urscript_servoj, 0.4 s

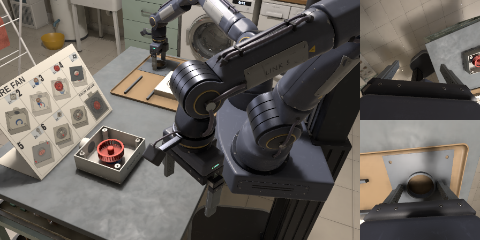R joints 44 58 -8 54 -9 53 -25, 450 -622 21, 0 0 -100, -30 -95 0, 92. L joints 13 -14 -18 113 -23 70 19, 250 422 322, 0 0 -100, 70 -71 0, 110. Torso joints 583. Base. Camera 249 834 805, 4 -79 -61, -100 -8 4
servoj([0.7705, 1.0207, -0.1334, 0.9408, -0.1540, 0.9296, -0.4419]) # right
rq_move(43) # right
servoj([0.2245, -0.2401, -0.3210, 1.9752, -0.3950, 1.2262, 0.3343]) # left
rq_move(0) # left
set_torso([0.583])
set_base([0.000, 0.000, 0.0000])

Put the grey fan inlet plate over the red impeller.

servoj([0.7712, 1.0221, -0.1336, 0.9369, -0.1540, 0.9336, -0.4426]) # right
rq_move(148) # right
set_base([0.000, 0.000, 0.0002])
